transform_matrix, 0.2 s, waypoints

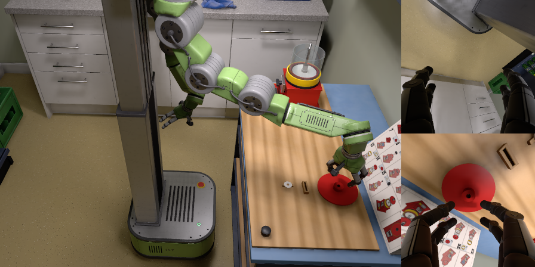R 647 -341 943, 18 19 -97, -71 70 0, 46, tips 19 -32 147, 18 31 147, -18 31 147, -18 -31 146. L -2 256 612, -44 24 -87, -80 -55 25, 126, tips 18 74 147, 18 -74 147, -18 -74 147, -18 74 147. Base. Camera 176 -1183 1939, -2 71 -70, 100 4 1
right matrix: -0.676 -0.714 0.180 0.647 -0.690 0.700 0.186 -0.341 -0.259 0.002 -0.966 0.943; gripper: 0.046; thumb: 0.019 -0.032 0.147; index: 0.018 0.031 0.147; middle: -0.018 0.031 0.147; ring: -0.018 -0.031 0.146
left matrix: 0.414 -0.798 -0.437 -0.002 -0.801 -0.548 0.241 0.256 -0.432 0.250 -0.867 0.612; gripper: 0.126; thumb: 0.018 0.074 0.147; index: 0.018 -0.074 0.147; middle: -0.018 -0.074 0.147; ring: -0.018 0.074 0.147
base: 0.000 0.000 0.000

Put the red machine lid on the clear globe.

right matrix: -0.668 -0.720 0.188 0.647 -0.696 0.694 0.182 -0.341 -0.262 -0.010 -0.965 0.941; gripper: 0.047; middle: -0.018 0.032 0.147; ring: -0.018 -0.031 0.147
left matrix: 0.419 -0.796 -0.438 -0.002 -0.796 -0.554 0.245 0.257 -0.438 0.245 -0.865 0.612
